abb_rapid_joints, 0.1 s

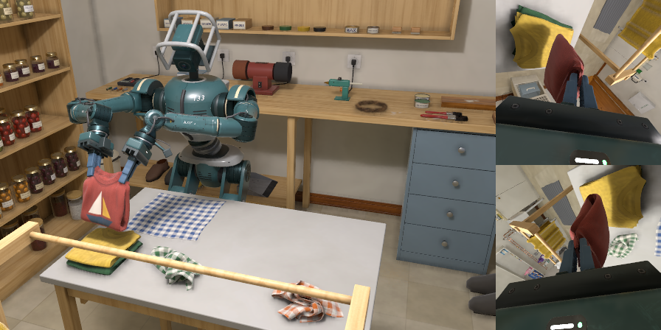R joints 94 25 -80 80 63 -67 -26, 659 -62 1049, 68 22 -70, -73 17 -66, 7. L joints 95 22 -80 78 62 -68 -24, 664 53 1045, 68 -19 -71, 73 20 65, 7. Torso joints 327. Base. Camera 1735 842 1661, -86 -31 -41, -33 94 -2
T_ROB_R: MoveAbsJ [94.4,24.5,-79.7,80.2,63.1,-67.0,-25.7], vmax, fine, tool0;
T_ROB_R: g_MoveTo 7.2;
T_ROB_L: MoveAbsJ [94.5,21.9,-80.3,77.8,62.1,-67.9,-23.6], vmax, fine, tool0;
T_ROB_L: g_MoveTo 6.6;
Set_torso [327.5];
Set_base [0.0,0.0,0.0];

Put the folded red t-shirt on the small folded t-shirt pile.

T_ROB_R: MoveAbsJ [93.5,22.9,-80.5,74.6,60.6,-62.4,-27.5], vmax, fine, tool0;
T_ROB_R: g_MoveTo 6.8;
T_ROB_L: MoveAbsJ [93.9,18.2,-81.1,70.2,59.7,-63.6,-25.7], vmax, fine, tool0;
T_ROB_L: g_MoveTo 7.1;
Set_base [-0.1,0.0,0.0];
